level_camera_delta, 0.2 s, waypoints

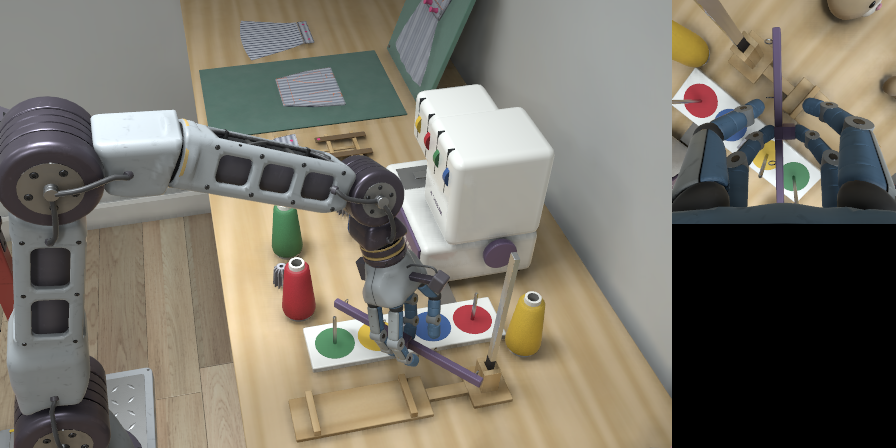R 103 856 716, 27 94 -19, -58 0 -82, 42, tips 18 -29 147, 18 29 147, -18 17 149, -18 -18 150. Camera 944, 0 66 75, 100 1 0

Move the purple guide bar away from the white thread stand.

R491486491500481499501t500500500i500501500m500483495r500517494
